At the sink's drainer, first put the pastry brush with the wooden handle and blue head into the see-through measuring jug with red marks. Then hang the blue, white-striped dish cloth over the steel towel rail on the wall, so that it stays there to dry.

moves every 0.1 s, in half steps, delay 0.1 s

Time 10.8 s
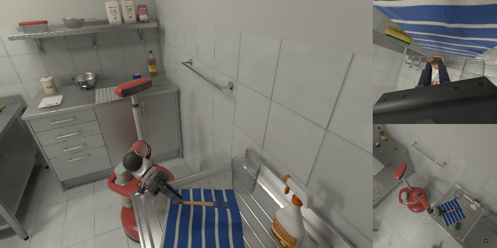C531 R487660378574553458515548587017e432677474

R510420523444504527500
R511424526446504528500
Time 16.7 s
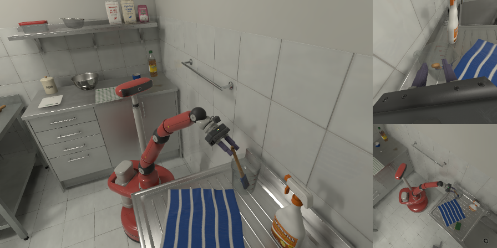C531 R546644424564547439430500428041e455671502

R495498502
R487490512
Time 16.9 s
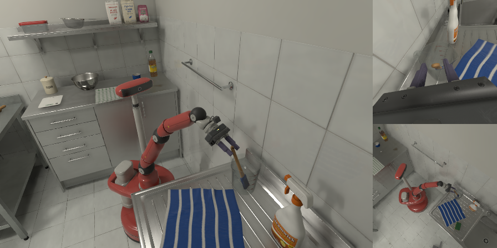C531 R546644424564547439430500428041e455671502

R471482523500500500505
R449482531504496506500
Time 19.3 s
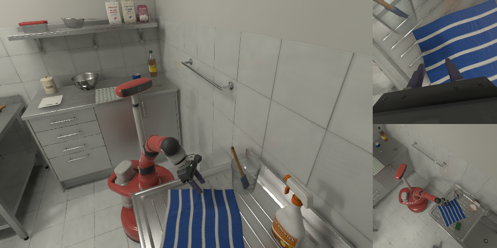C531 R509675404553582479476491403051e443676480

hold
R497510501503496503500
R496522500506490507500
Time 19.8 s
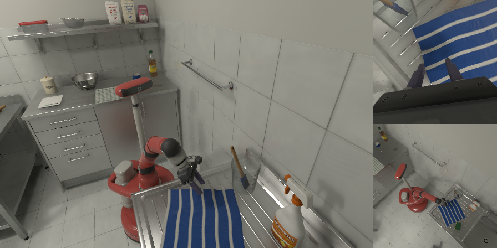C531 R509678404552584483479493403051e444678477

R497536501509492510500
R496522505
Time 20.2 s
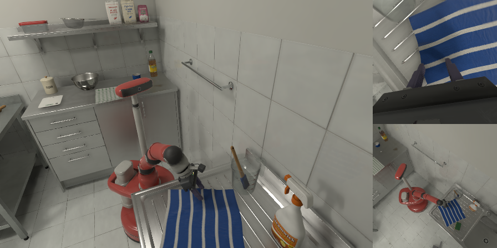C531 R509685404547588491485498401051e447683472

R499506502502500501460
R502506501500500500460
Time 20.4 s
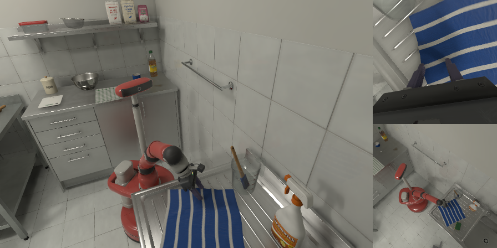C531 R508685405547588491485498401046e446682473

R499504502499500502490
R500504500499500502491
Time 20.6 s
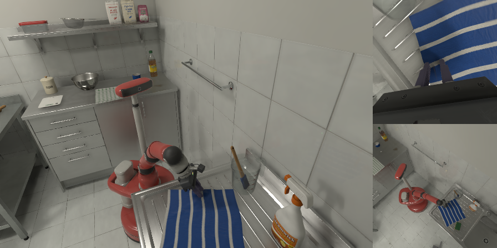C531 R508685405547588492485499401018e446681474

R500504500500500500495
R500504504
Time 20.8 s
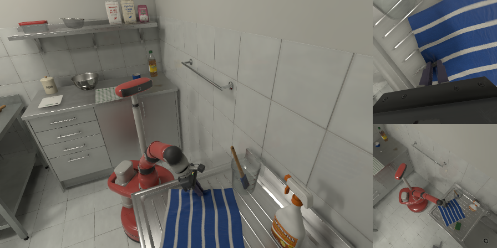C531 R508685405547588491485498401016e446681474

hold
hold
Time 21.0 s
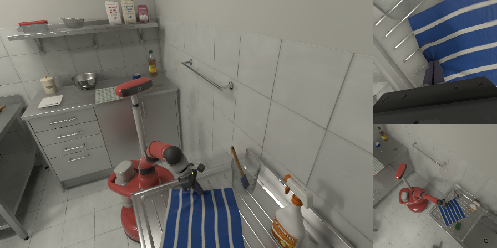C531 R508685405547588492485498401002e446681474

R500504500
hold
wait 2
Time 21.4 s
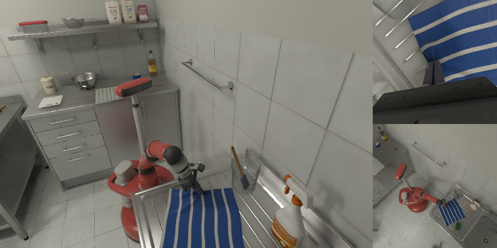C531 R508685405547588491485498401002e446680475

R493494512497506503500
R484482528491514505500
R473462551484524508500
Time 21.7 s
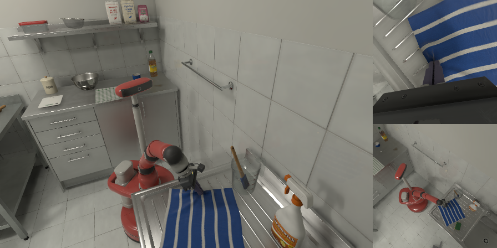C531 R508685406546588490484498401002e445679476

R461446568481532510500
R462436582484538502500
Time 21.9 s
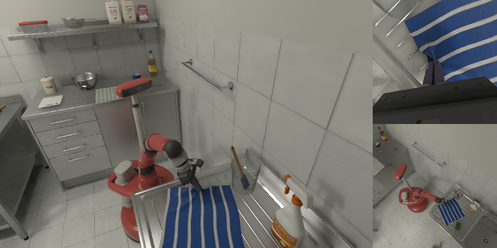C531 R505682410543589482476492403002e442672487

R470436583490542492500
R484436586496544479500
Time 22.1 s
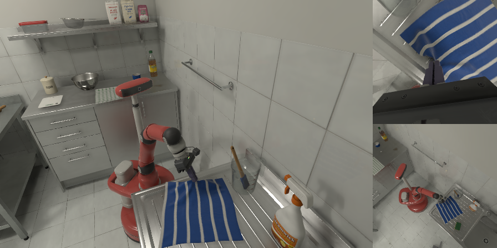C531 R502675419538588471464486408002e437665499

R496436589502544468500
R506438587508540460500
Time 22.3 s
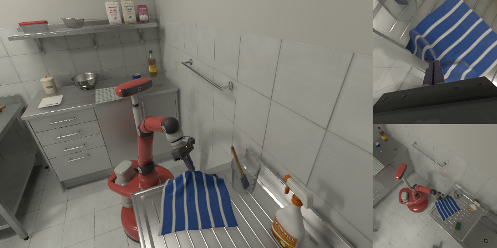C531 R500669427539585463448487415002e431662510

R513442579514536454500
R519442570521530453500
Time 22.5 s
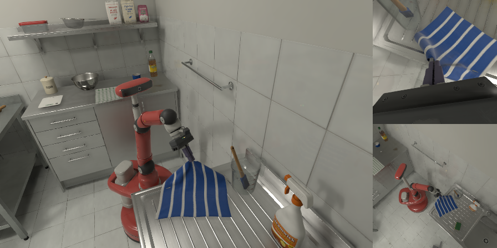C531 R500662437545579459435497424002e425660518

R523438566529524451500
R530434560534516453500
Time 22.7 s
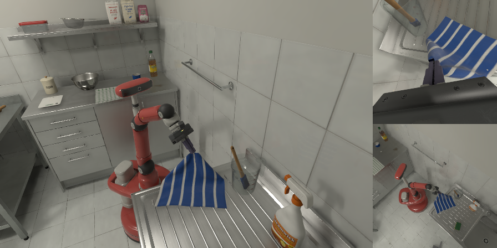C531 R502656445553574458428514432002e421659523

R533434552538510455500
R536434545540502454500
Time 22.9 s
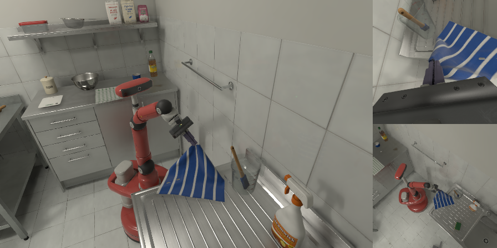C531 R505649451563569463427534440002e419659524

R536434538542498455500
R536434534543494457500
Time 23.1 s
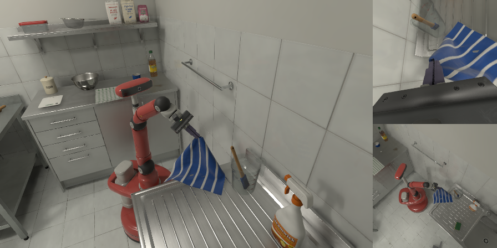C531 R509643456573562471434553448002e420659523

R537434530543490457500
R538432528543488457500
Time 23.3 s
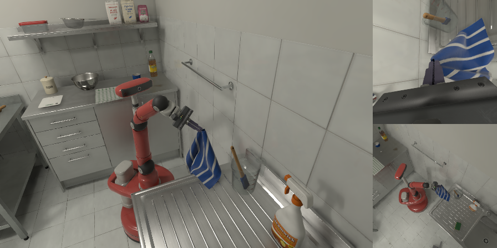C531 R513636460582554482444571457002e421659521

R539428527542486456500
R541422527540486456500
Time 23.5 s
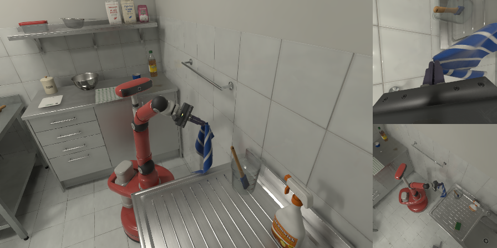C531 R518629463590543493457584467002e423660519

R543418526538486455500
R547410523537486452500
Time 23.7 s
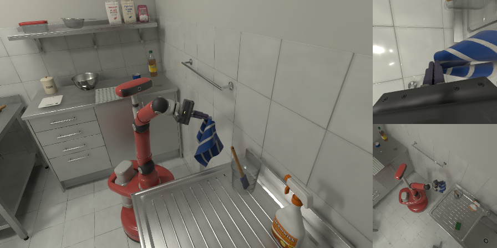C531 R522621466596529503473594478002e425660517

R552404521534486449500
R555398518526488448500
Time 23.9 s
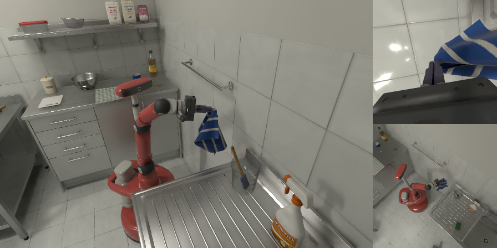C531 R527612468599512510489599490002e428660515

R558396517517490448500
R562404519511494451500
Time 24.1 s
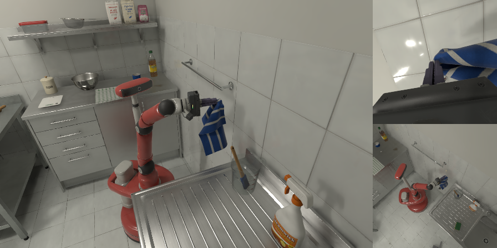C531 R533601470599492515508600500002e431661512

R567416521507496455500
R569436526506496464500
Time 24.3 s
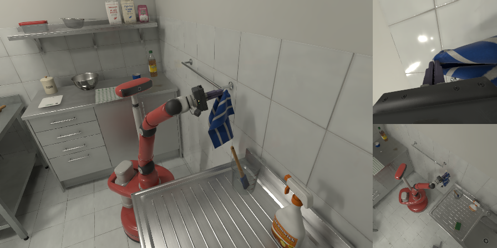C531 R540591472595475517525597505002e437663508

R573458528506498470500
R571478533504500476500
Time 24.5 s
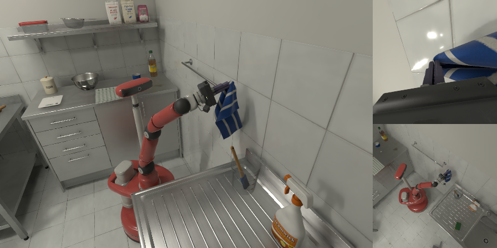C531 R547584474591462518537593508002e445666505

R567490538500500483500
R551486551500502489500
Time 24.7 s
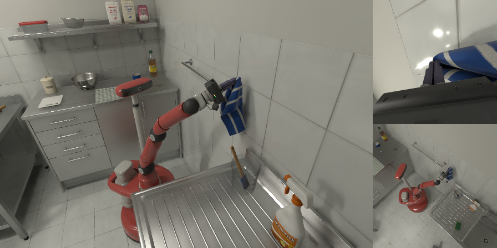C531 R555582478587454517545589510002e452669503

R533478563501504492500
R500464574500506496500
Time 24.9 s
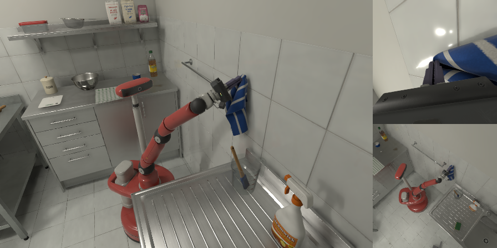C531 R562581482585451517548587510002e458672503

R479458573500506500500
R465456574
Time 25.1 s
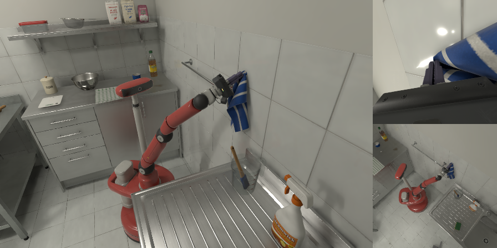C531 R563578490585449515550586509002e459672507

R466460579501500498500
R466462583501494498500
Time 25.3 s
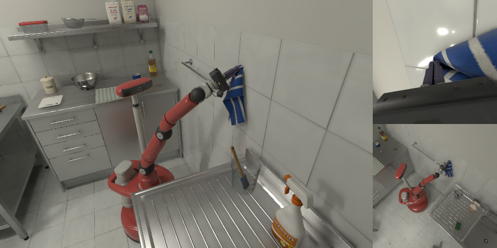C531 R560573498585450514550586508002e458670511

R466466590502488496500
R465470592502484496500
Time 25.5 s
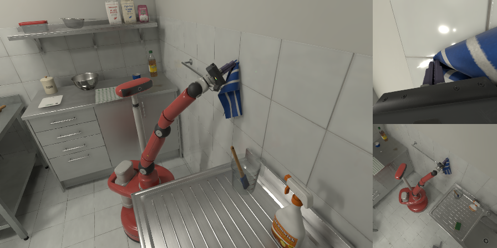C531 R556569507585449515550586509002e456669515

R461472596500484494500
R461476596500484494500
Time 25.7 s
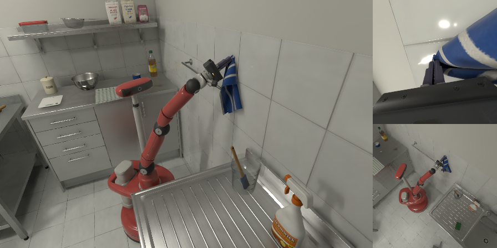C531 R553566517583447519551585513002e454667519

R460480598502482494500
R461482596502480496500
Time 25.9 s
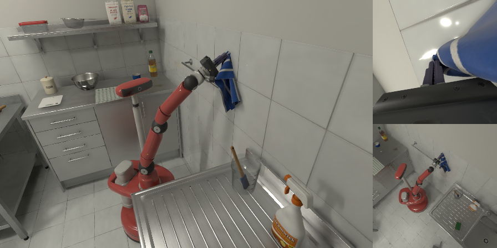C531 R549564528580445524552584516002e450665522

R459482596502480496500
R462484594502482494500
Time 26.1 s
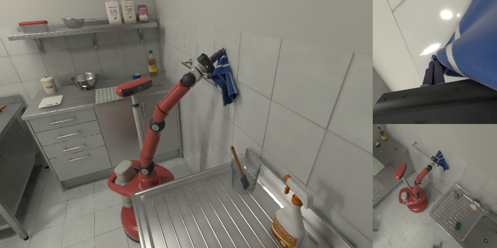C531 R545562538578444529552583520002e447664525

R462486588500484494500
R470490568500486496500
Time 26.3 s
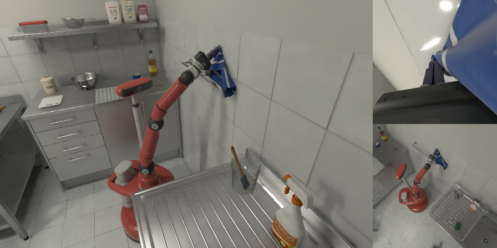C531 R542560548575443533552582524002e445663528

R479490546501490498500
R488494523
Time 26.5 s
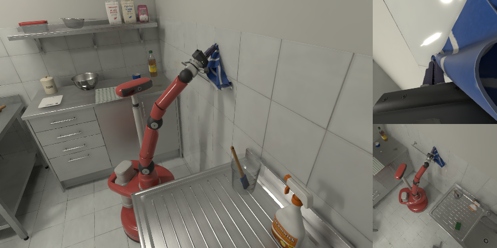C531 R539559556572441537552581526002e443663529

hold
hold
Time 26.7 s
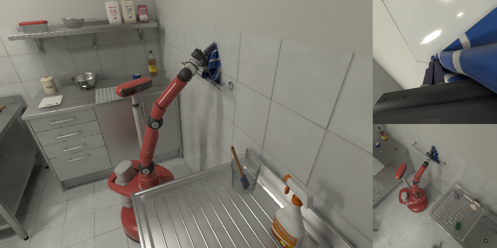C531 R538559559571441538552581528002e444663530

hold
hold
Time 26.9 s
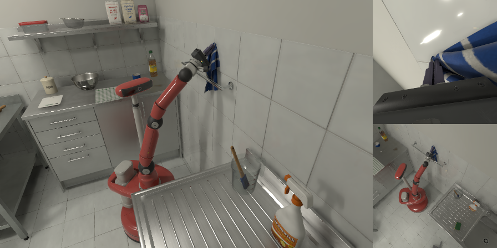C531 R538559559571441539552581528002e444663530

hold
R494498498
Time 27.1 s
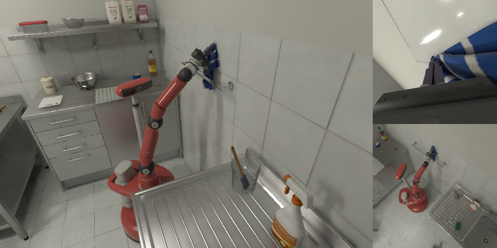C531 R538559559571441539552581528002e444663530

R493498495
hold
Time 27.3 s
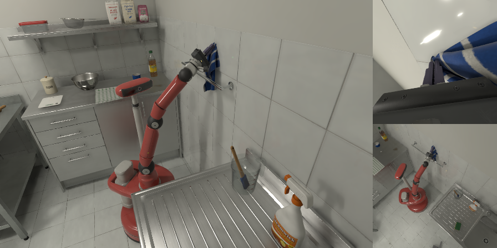C531 R537559559571441539552581528002e443663530

hold
hold
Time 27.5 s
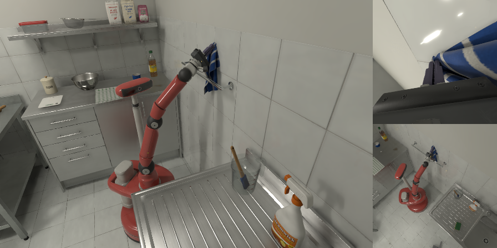C531 R537559559571441539552581528002e443663530

hold
hold
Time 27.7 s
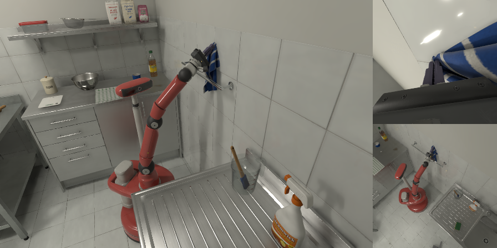C531 R537559559571441539552581528002e443663530

hold
hold
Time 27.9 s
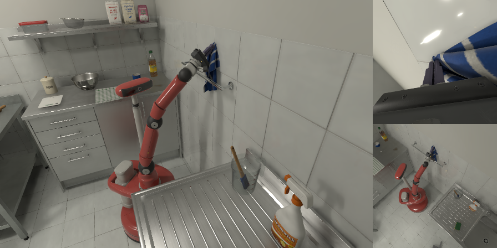C531 R537559559571441539552581528002e443663530

hold
hold
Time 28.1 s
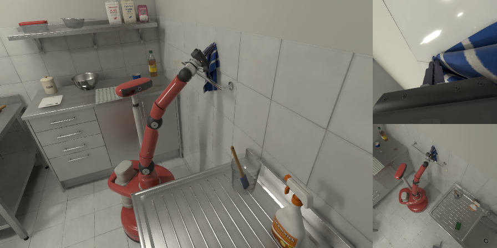C531 R537559559571441539552581528002e443663530

hold
hold
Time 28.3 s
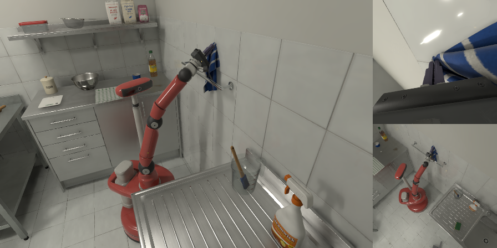C531 R537559559571441539552581528002e443663530

hold
hold
R482506491498498504500
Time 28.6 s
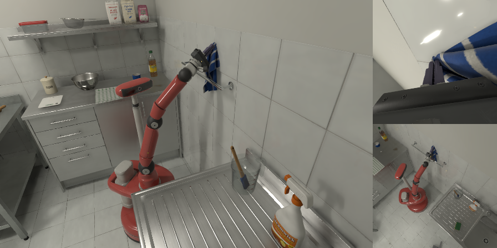C531 R537559559571441539552581528002e443663530

R464518481494498509500
R443526466492498514500
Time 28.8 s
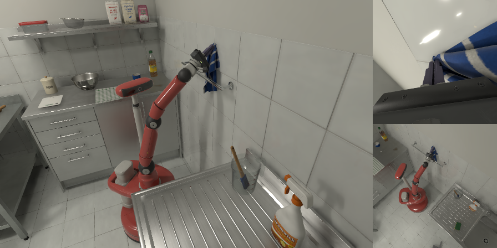C531 R536560558572443540550582527002e441662529

R434536460490496520500
R429544456487496521500
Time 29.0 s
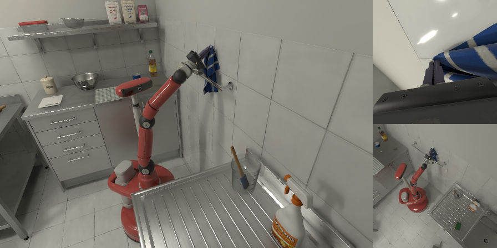C531 R529563554575448542545586525002e432660528

R429548458486496523500
R429554458485496526500
